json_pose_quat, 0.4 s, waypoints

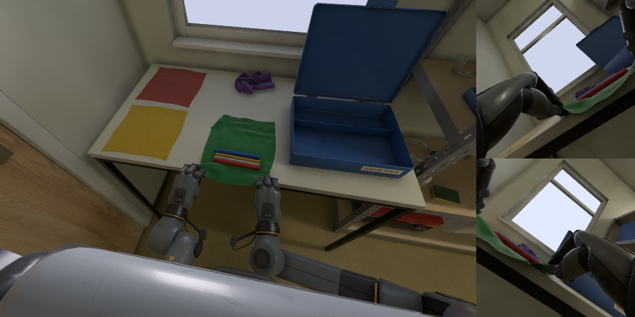R 423 -12 829, 86 6 -51, 51 4 86, 0, tips 16 38 124, 24 49 125, 6 47 125, -13 47 121. L 422 187 830, 86 -6 -51, -51 3 -86, 0, tips 14 -40 124, 24 -49 124, 6 -49 125, -13 -48 121. Base. Head 10 56. Camera 120 12 1396, 55 10 -83, 17 -99 0
{"right": {"position": [0.423, -0.012, 0.829], "rotation": [0.339, 0.589, 0.637, 0.362], "gripper": 0.000, "thumb": [0.016, 0.038, 0.124], "index": [0.024, 0.049, 0.125], "middle": [0.006, 0.047, 0.125], "ring": [-0.013, 0.047, 0.121]}, "left": {"position": [0.422, 0.187, 0.830], "rotation": [0.336, -0.594, 0.636, -0.361], "gripper": 0.000, "thumb": [0.014, -0.040, 0.124], "index": [0.024, -0.049, 0.124], "middle": [0.006, -0.049, 0.125], "ring": [-0.013, -0.048, 0.121]}, "base": [0.000, 0.000, 0.000], "head": [0.173, 0.978]}

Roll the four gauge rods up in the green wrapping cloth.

{"right": {"position": [0.434, -0.014, 0.846], "rotation": [0.284, 0.619, 0.666, 0.303], "thumb": [0.020, 0.065, 0.111], "index": [0.023, 0.033, 0.117], "middle": [0.006, 0.039, 0.120], "ring": [-0.012, 0.047, 0.121]}, "left": {"position": [0.434, 0.190, 0.848], "rotation": [0.280, -0.624, 0.665, -0.300], "thumb": [0.021, -0.071, 0.110], "index": [0.023, -0.032, 0.117], "middle": [0.006, -0.040, 0.120]}}
